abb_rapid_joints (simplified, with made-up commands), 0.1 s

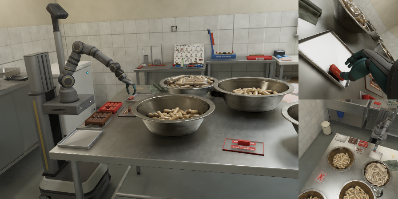R joints -45 24 -46 108 20 20 1, 550 32 915, 1 0 -100, 98 -17 1, 25, tips 13 21 105, 17 58 105, 3 58 105. Torso joints 493. Base. Camera 1143 -1673 1433, -25 92 -30, 97 24 -6
MoveAbsJ [-45.4,23.7,-46.3,107.6,19.8,19.9,0.8], v10, fine, tool0;
g_MoveTo 25.0;
Set_thumb [12.7,20.7,104.6];
Set_index [17.3,58.2,105.0];
Set_middle [2.9,58.3,105.4];
Set_torso [493.2];
Set_base [0.0,0.0,0.0];

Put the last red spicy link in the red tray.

MoveAbsJ [-43.6,25.4,-43.7,109.4,21.5,16.3,0.2], v150, fine, tool0;
g_MoveTo 25.3;
Set_thumb [12.0,20.6,104.7];
Set_index [17.2,58.3,105.0];
Set_middle [2.9,57.8,105.4];
Set_base [0.0,0.1,0.0];
